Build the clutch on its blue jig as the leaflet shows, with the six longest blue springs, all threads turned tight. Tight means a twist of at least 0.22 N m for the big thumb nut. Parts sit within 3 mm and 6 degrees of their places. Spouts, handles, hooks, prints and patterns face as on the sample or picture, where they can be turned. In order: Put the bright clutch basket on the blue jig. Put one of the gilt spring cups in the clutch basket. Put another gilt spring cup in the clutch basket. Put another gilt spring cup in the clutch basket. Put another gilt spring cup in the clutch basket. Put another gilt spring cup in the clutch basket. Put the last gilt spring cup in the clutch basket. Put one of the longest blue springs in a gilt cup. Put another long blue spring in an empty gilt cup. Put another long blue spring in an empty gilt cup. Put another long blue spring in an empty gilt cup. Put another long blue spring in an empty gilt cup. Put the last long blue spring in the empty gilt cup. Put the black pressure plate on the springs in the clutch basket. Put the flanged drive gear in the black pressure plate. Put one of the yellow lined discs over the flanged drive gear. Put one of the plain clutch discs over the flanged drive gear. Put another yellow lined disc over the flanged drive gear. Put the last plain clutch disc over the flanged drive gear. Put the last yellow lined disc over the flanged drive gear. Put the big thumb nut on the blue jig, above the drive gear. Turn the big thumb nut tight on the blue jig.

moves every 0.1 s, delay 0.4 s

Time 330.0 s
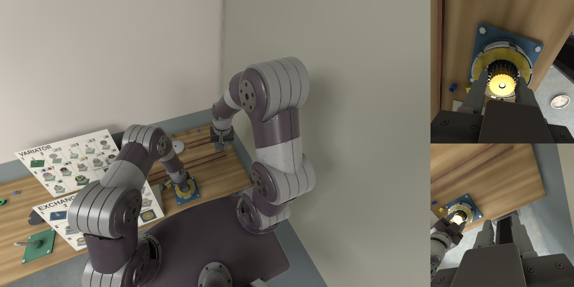C555 R507649346500600500600500508032e524539303 L458706321500600500563500422047e456580306

L500499499500447500500
L500499499500448500500
Re500499500 L500499499500448500500e499501498
L499499499500448500500
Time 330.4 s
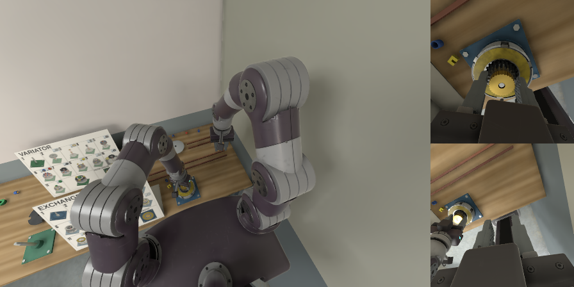C555 R507649346500600500600500508032e524539303 L458706321500600500600500493047e456580306

L499499499500448500500
Re500499501 L500500499500448500500e501501500
L500500500500447501500
L500499499500447501500
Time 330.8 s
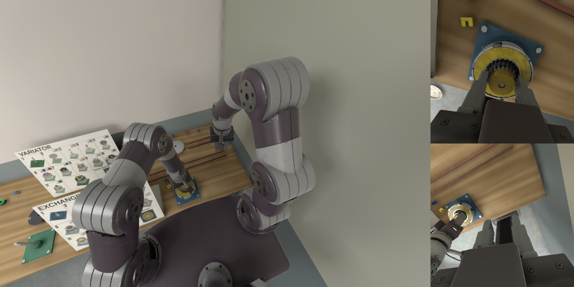C555 R507649346500600500600500508032e524539302 L458706321500600500581500559047e456580306

L500499499501446500500
L500499499501447500500
Re500499500 L500499499500447500500e500501498
L500500499500447500500
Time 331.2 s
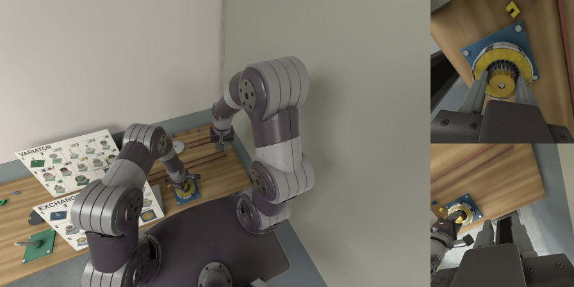C555 R507650346500600500600500508032e524538303 L458706321500600500514500599047e456580307

L500499499500451500500
L500499499500470500500
L500500499500490500500
hold
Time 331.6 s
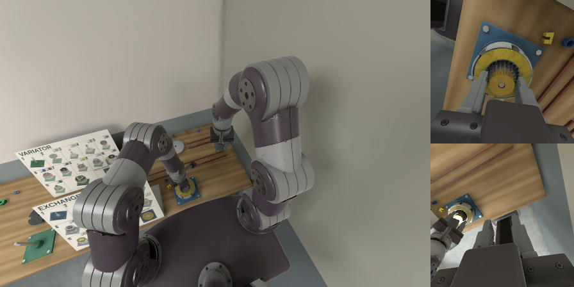C555 R507649346500600500600500508032e524538303 L458706321500600500437500578047e456580307

L500499499500501500478
hold
hold
hold
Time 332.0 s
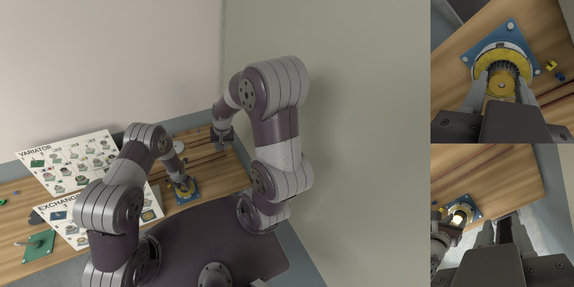C555 R507649346500600500600500508032e524538303 L458706321501600500409500540047e456580307

L500499499500503500500
L499499499500521500500
L499499499501541500500
L499499499501549500500
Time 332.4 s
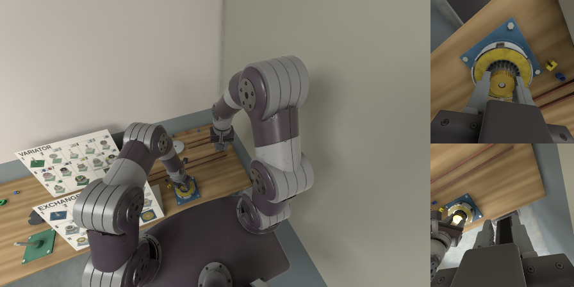C555 R507649346500600500600500508032e524538303 L458706321500600500409500541038e456580307

L499499499501551500500
L499499499500551500500
L499499499500551500500
Re500499500 L499499499500551500500e499501497
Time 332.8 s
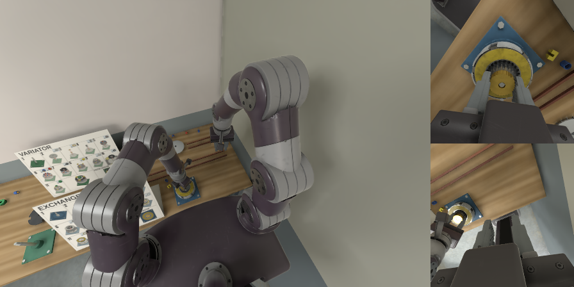C555 R507649346500600500600500508032e523538303 L458706321500600500426500567038e456580307

L499499499500550500500
L499499499500550500500
Re500499500 L499499499500551499500e499500500
L499499499500551499500
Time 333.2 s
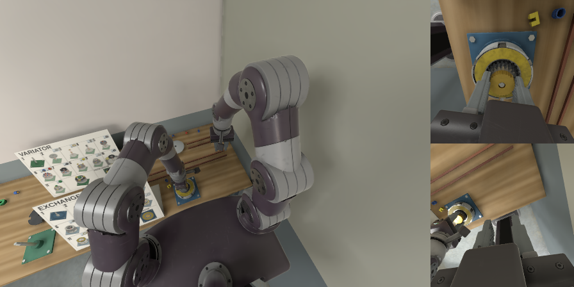C555 R507649346500600500600500508032e524538303 L458706321500600500495500600038e456580308

L499499499501550500500
L499499500501551500500
L500499500500550500500
Re500499500 L500499500500550499500e499501498
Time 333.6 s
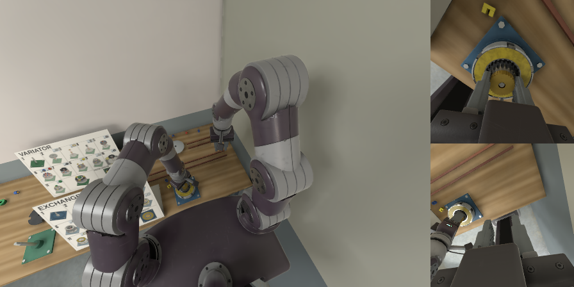C555 R507650346500600500600500508032e523538303 L458706321500600500567500575038e456580307

L500499500500551499500
L500499500500551500500
L500499500500551500500
L500499500500550499500
